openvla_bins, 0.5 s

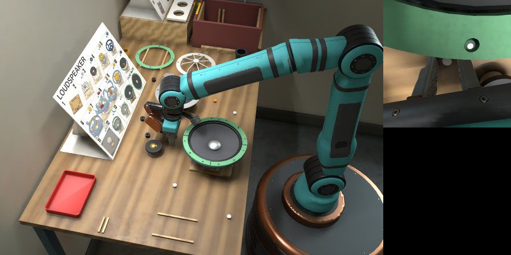R -66 41 1343, -3 68 73, -19 71 -67, 28. Base. Camera 1848, 3 -68 -73

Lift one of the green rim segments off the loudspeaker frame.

130 110 106 128 130 130 65 128 128 128
